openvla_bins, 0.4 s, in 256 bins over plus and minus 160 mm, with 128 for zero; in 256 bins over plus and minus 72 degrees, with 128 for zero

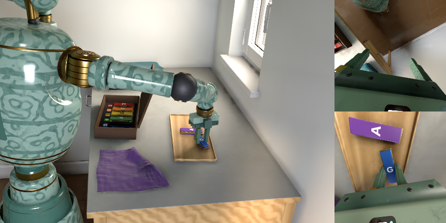R 142 115 1556, -4 88 47, 94 -13 33, 26. L -561 -302 1773, -4 88 47, -82 -30 49, 110. Base. Camera 1617, 4 -88 -47

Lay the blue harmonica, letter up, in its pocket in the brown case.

108 59 102 131 126 124 0 128 128 128 128 128 128 255 128 128 128
